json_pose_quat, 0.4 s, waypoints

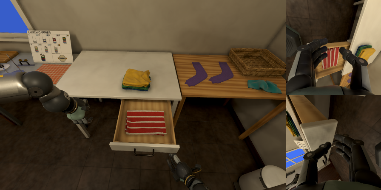R 362 -156 737, 75 35 -56, -51 -23 -83, 10, tips 0 -15 145, 23 12 146, 0 13 146, -23 13 147. L 489 298 979, 41 1 -91, 91 1 41, 32, tips 0 25 145, 23 -23 146, 0 -24 147, -23 -23 147. Base. Head 2 47. Camera 133 3 1509, 68 2 -73, 3 -100 0
{"right": {"position": [0.362, -0.156, 0.737], "rotation": [0.394, -0.744, 0.478, -0.250], "gripper": 0.010, "thumb": [0.000, -0.015, 0.145], "index": [0.023, 0.012, 0.146], "middle": [0.000, 0.013, 0.146], "ring": [-0.023, 0.013, 0.147]}, "left": {"position": [0.489, 0.298, 0.979], "rotation": [0.147, 0.687, 0.695, 0.151], "gripper": 0.032, "thumb": [0.000, 0.025, 0.145], "index": [0.023, -0.023, 0.146], "middle": [0.000, -0.024, 0.147], "ring": [-0.023, -0.023, 0.147]}, "base": [0.000, 0.000, 0.000], "head": [0.030, 0.819]}

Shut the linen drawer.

{"right": {"position": [0.364, -0.156, 0.736], "gripper": 0.011, "index": [0.023, 0.012, 0.147]}, "left": {"thumb": [0.000, 0.026, 0.145], "ring": [-0.023, -0.024, 0.147]}}
